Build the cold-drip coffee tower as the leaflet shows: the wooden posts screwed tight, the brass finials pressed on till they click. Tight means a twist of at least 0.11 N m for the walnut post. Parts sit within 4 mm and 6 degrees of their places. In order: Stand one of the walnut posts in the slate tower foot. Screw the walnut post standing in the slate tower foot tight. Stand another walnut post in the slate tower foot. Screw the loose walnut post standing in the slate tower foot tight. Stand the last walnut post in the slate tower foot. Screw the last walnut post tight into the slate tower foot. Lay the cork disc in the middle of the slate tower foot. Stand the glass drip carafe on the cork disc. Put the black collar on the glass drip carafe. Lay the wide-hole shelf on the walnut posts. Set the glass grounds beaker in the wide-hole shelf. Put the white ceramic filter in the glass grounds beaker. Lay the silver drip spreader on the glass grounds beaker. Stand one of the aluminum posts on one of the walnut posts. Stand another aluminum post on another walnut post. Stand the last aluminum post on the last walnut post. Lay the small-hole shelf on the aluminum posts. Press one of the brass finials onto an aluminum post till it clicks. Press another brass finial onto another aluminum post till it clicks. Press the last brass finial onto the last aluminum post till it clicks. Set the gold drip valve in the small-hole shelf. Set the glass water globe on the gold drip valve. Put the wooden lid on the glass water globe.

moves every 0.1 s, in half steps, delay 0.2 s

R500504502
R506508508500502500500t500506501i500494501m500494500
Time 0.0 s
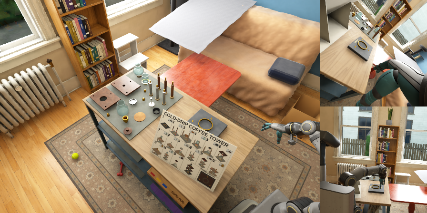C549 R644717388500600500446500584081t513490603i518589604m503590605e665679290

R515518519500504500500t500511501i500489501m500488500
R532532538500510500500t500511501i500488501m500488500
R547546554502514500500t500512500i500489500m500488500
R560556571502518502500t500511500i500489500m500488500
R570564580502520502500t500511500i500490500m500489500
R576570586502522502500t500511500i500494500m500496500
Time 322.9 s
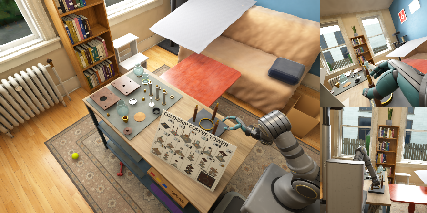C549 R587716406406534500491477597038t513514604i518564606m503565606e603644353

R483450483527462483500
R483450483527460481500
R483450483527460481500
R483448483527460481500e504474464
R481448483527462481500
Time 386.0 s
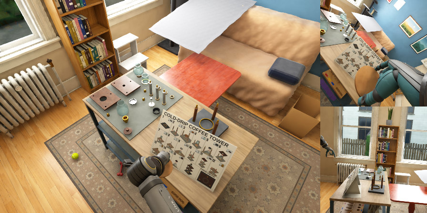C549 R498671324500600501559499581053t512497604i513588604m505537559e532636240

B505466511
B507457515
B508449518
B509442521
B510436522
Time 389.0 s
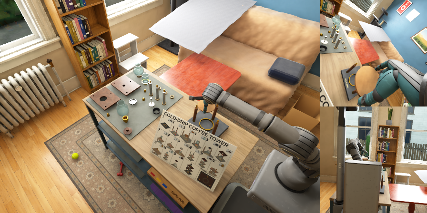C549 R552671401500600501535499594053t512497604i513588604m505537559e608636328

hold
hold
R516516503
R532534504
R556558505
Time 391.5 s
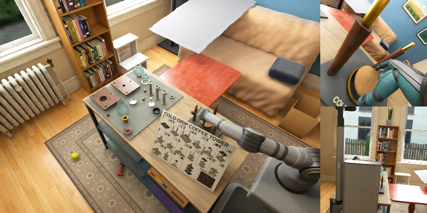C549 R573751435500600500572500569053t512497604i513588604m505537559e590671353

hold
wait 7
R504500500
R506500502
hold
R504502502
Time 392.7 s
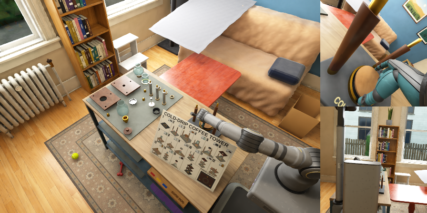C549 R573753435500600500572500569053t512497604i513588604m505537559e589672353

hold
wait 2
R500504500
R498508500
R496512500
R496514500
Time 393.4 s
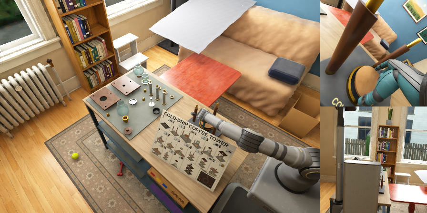C549 R573753435500600500572500569053t512497604i513588604m505537559e589672353

R498512500
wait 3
Rt500502500i500496501
Rt500501500i500499500
Rt500499500i500501500
Rt500498500i500501500
Rt500497501i500501500
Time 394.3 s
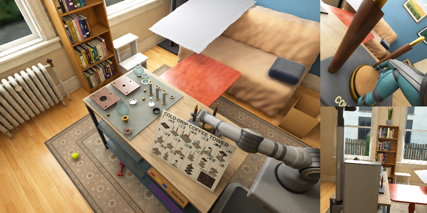C549 R573754435500600500572500569054t512497604i513589603m505537559e589673353

Rt500496500i500502499
Rt500493498m500500501
Rt501493498i499500500m500500502
Rt501493498i500499500m500500502
Rt501497499m500500502
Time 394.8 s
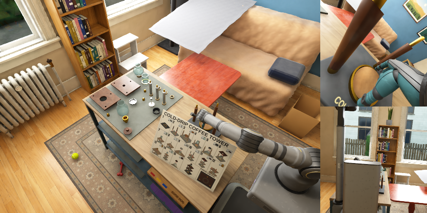C549 R573754435499600500572500569060t512491603i513590603m505537560e589673353

Rt500501501i500498501
hold
Ri500497501
hold
hold
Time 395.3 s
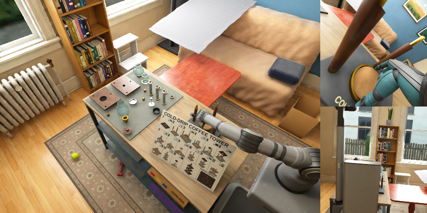C549 R573754435500600500572500569063t513488603i513590603m505537562e589673353

hold
Ri500498501
hold
hold
hold
hold
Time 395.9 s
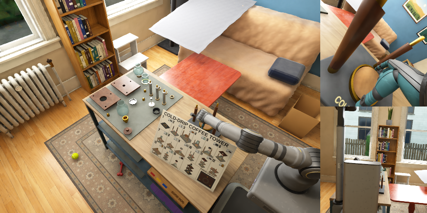C549 R573754435500600500572500569062t513489603i513589604m505537562e589673353

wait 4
Ri499498500
hold
hold
hold
Ri500499500
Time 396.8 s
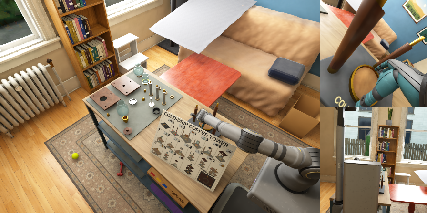C549 R573754435500600500572500569061t513489603i512588604m505537562e589673353

hold
Ri501498500
Ri501496501
Ri501495502
Ri501494502
Ri501492502
Ri501492502
Ri500492502
Ri500492502
Ri500491502
Ri500491502
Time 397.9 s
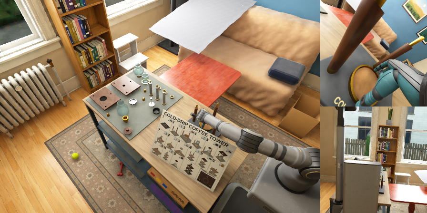C549 R573754435500600501572499569059t513489603i513583605m505537562e589673353

Ri500490502
hold
hold
hold
Ri500491501
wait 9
R498504498
R498496498
R498482498
R498470498
R500466500i500501500
R500472502i500511498
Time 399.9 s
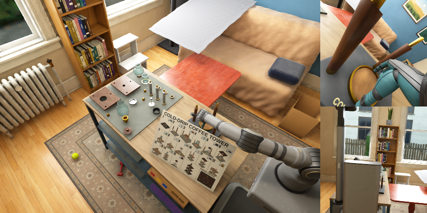C549 R573753435500600500572500569055t513489603i513576606m505537562e589671352

Ri500513498
Ri500510498
hold
R502502500
hold
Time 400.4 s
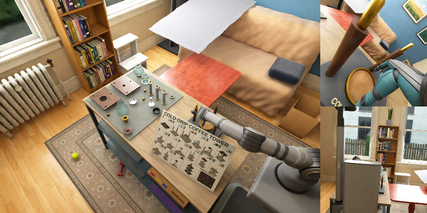C549 R573748435500600500572500569061t513489603i513589604m505537562e590669352

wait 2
Rm500499503
Ri502500500m499503517
Ri504500500m498521536
Ri504501500m499542538
Rm499549525
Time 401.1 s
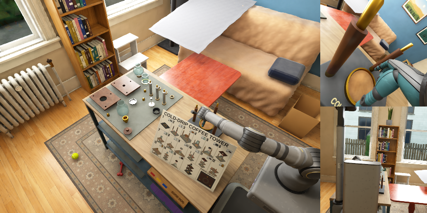C549 R573748435500600500572500569061t513489603i515587605m504539580e590669352

Rm500534509
Rm500518501
hold
R500500500t500507502i500498501m500499500
R496488492500496500500t500509501i500495501m500496499
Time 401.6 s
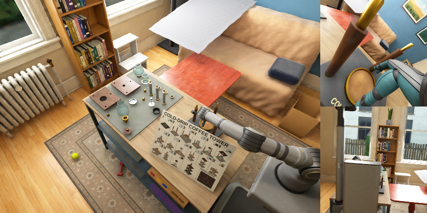C549 R573748435500600500572500569081t513489603i517589604m503589606e590669352

R493470480500490500500
R486444463500480500500i501494501m500496500
R483420447500470500500t500502500i501498500m500499500
R477402435500464500500t500510501i500493501m500495500
R476390427500460500500t500499500i500498500m500497500e536406414
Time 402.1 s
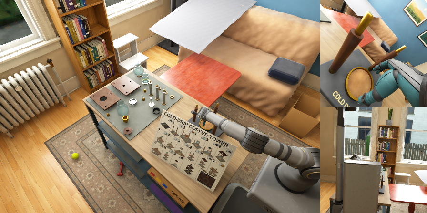C549 R571741430500600501566500575072t513498604i518582606m504584605e591662346

R474386423500460500500t500498500
R474384423500458498500i500502499
R474386423498458498500
R474386423498458498500
R474386423498458500500
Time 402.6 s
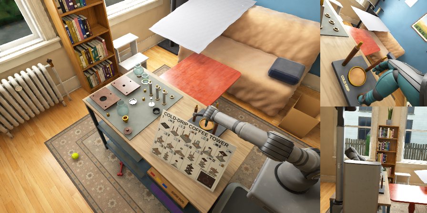C549 R566718415499600501542499591069t513499605i518580605m504581605e600644330

R472386422500458500500
R470392416500456500500
R469402408500456498500
R463424396498454498500
R458448384498452498500
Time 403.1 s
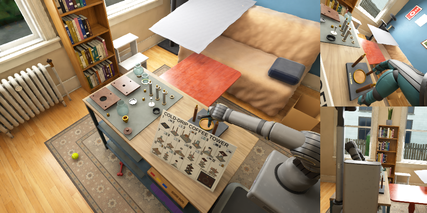C549 R560695398499600501514499599070t513498605i518581605m504581605e617630322

R454482376498454500500
R453510371498456500500
R456536372500460500500
R460552376500460500500
R470564376500460500500
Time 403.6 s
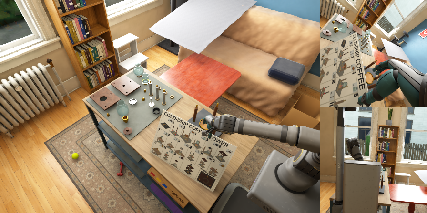C549 R551690374500600500483499598070t513498605i518581605m504581605e628625318

R480570377498458500500
R496574378498456500500
R508576378498456500500
R524578383498454500500
R534580386498452500500e537496480
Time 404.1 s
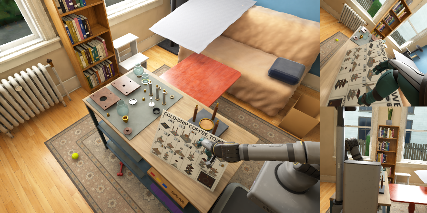C549 R548704349500600501455499590070t513498605i518581605m504581605e632625313

R539574398498454500500
R539568410500458500500
R532552432500468500500
R524538453498478500500
R513522475498488500500
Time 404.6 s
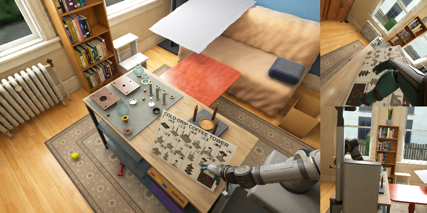C549 R554717329499600501431499572070t513498605i518581605m504581605e638626308

R507512490
hold
hold
hold
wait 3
R498504504
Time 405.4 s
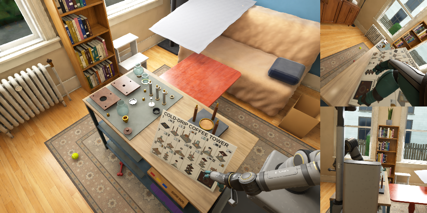C549 R556720325500600500427500569070t513498605i518581605m504581605e639626307

hold
hold
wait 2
B500502500
B499510499
B498522497
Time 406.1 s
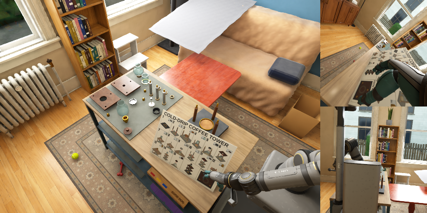C549 R556720325500600500427500569070t513498605i518581605m504581605e639626307

B496535496
B495546495
B494556494
B494563493
B493568492
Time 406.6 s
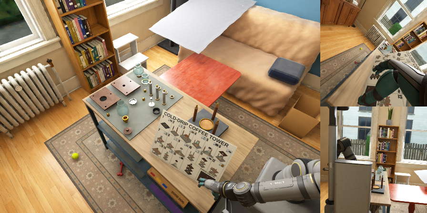C549 R546720312499600500428500570070t513498605i518581605m504581605e628626292

B493570492
B493570492
B494567493
B494562493
B495554494
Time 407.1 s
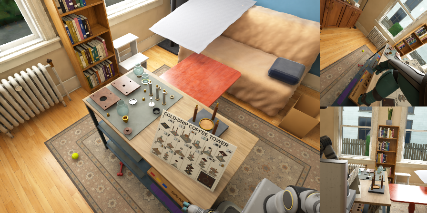C549 R525720287500600500430500572070t513498605i518581605m504581605e607626265

B495544495
B497532496
B498519498
B499508498
B499504494
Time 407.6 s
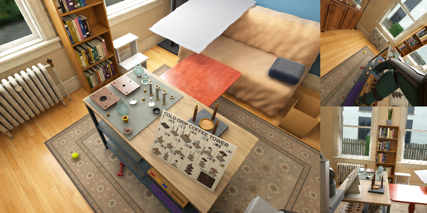C549 R512720273500600500431500573070t513498605i518581605m504581605e594626250

B499506487
B498512479
B497517470
B497522462
B496526454
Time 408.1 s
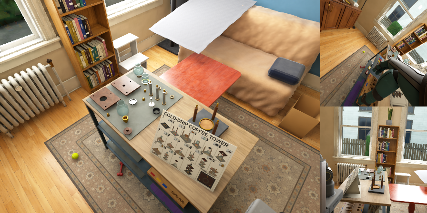C549 R510720275499600500435500576070t513498605i518581605m504581605e590626247

B496530447
B495534440
B496538435
B495541429
B495544424
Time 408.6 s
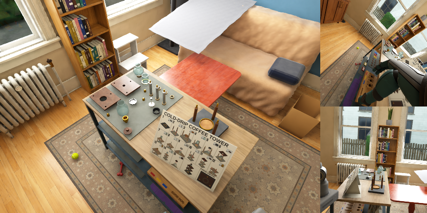C549 R504720283499600500451500587070t513498605i518581605m504581605e578626241

B495546419
B495549416
B495550413
B495551411
R500502502 B495552409
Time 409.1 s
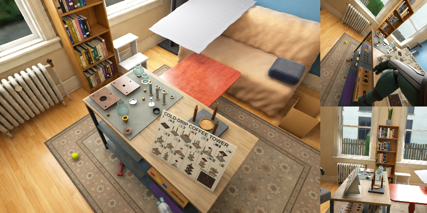C549 R498720297499600500477500597070t513498605i518581605m504581605e557626236

B495552409
B495552409
B495551411
B495550413
B495549415
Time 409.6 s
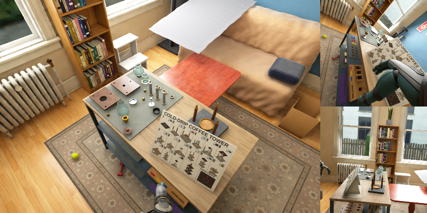C549 R496720314500600500509500600070t513498605i518581605m504581605e533626238

B495547418
B495544423
B495541428
B496538434
B496535440
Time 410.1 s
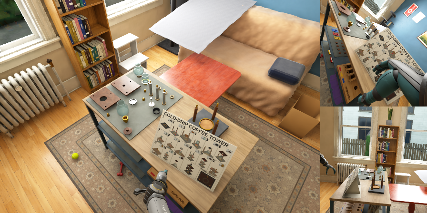C549 R498720329500600500536500593070t513498605i518581605m504581605e514625246

B496531446
B496527453
B496522461
B497518469
B498513477
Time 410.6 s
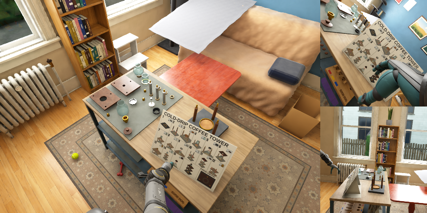C549 R502720338500600500552500585070t513498605i518581605m504581605e503625253

B499508485
B499504493
B500507495
B502517492
B503531485
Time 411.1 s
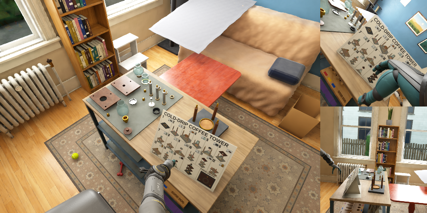C549 R504720340500600501556500583070t513498605i518581605m504581605e500625256

B504543479
B505553473
B507561469
B508566466
B508569465
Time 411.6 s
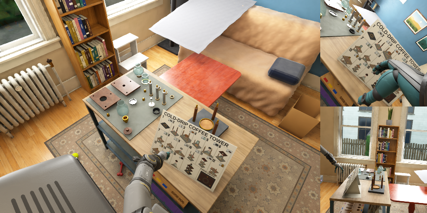C549 R495720355500600501563500578070t513498605i518581605m504581605e484625271

B508568465
B509566467
B508560469
B506552473
R504506506 B504541478
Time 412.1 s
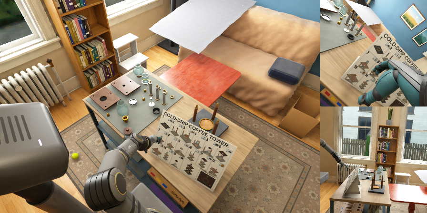C549 R483720378500600501571500570070t513498605i518581605m504581605e463626298

B504529484
B503516490
R500506508
R498506508 B501501499
B501501500
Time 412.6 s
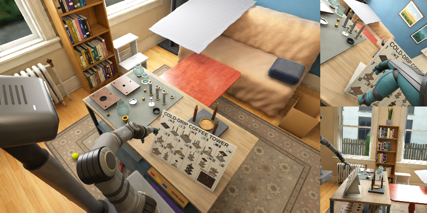C549 R481720387500600501575500567070t513498605i518581605m504581605e455626309

B501503500
B501504500
B502505500
B502505500
B502506500
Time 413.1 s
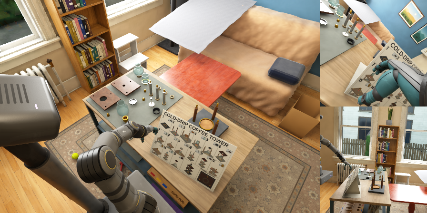C549 R480720389500600501575500567070t513498605i518581605m504581605e454626311

R500506508 B502507500
B503509500
B504509500
B504510500
B503510500
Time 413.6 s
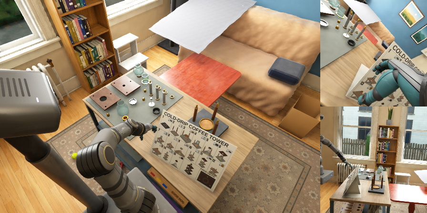C549 R478720393500600501575500566070t513498605i518581605m504581605e452626314

B503510500
R498502502 B503510501
B504511501
B504511501
B503511500
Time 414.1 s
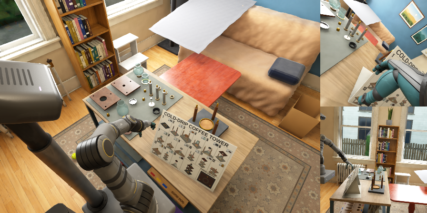C549 R476720398500600501575500566070t513498605i518581605m504581605e450626318

B503511500
R500502498 B503511499
B503511500
B502510500
B502510500
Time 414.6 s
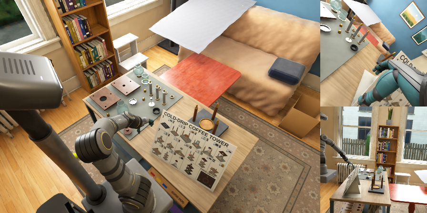C549 R474720403500600500575500566070t513498605i518581605m504581605e448626322

B503509499
B503509499
B502508499
B502508499
B502507500
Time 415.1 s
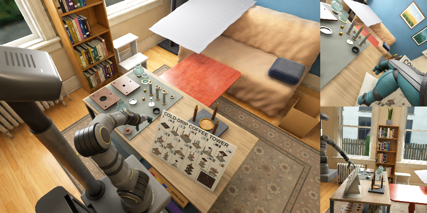C549 R471720408500600500575500566070t513498605i518581605m504581605e446626327

B501506500
B501505500
B501504500
hold
B500501500
